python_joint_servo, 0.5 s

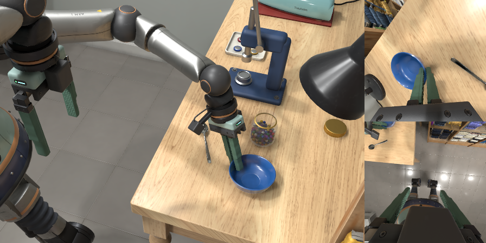R joints 132 10 -93 84 -49 98 -103, 347 8 325, 0 0 -100, 0 -100 0, 80. L joints 77 45 -82 73 82 -64 90, 608 273 27, 35 -18 -92, -82 42 -39, 6. Torso joints 337. Camera 680 -347 792, -23 66 -71, 94 33 0
right.servo_j([2.307, 0.169, -1.618, 1.473, -0.855, 1.712, -1.802])
right.gripper.move(0.080)
left.servo_j([1.346, 0.786, -1.424, 1.268, 1.425, -1.110, 1.573])
left.gripper.move(0.006)
torso.move(0.337)

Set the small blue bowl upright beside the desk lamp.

left.servo_j([1.341, 0.786, -1.424, 1.267, 1.428, -1.108, 1.572])
left.gripper.move(0.029)
